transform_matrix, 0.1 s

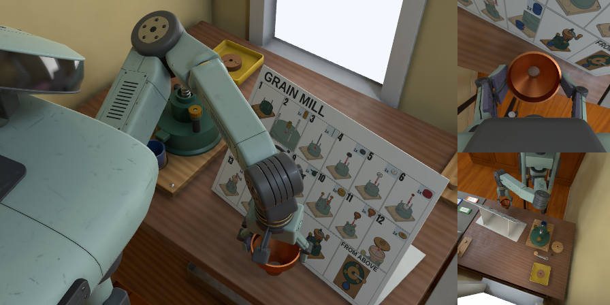R 415 -264 98, 20 1 -98, 8 -100 0, 90. Base. Camera -173 -460 1004, 61 30 -73, 44 -90 -1
matrix: 0.975 0.084 0.205 0.415 0.083 -0.996 0.015 -0.264 0.205 0.002 -0.979 0.098; gripper: 0.090
base: 0.000 0.000 0.000

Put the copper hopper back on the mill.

matrix: 0.975 0.085 0.205 0.437 0.083 -0.996 0.017 -0.237 0.206 0.001 -0.979 0.131; gripper: 0.085
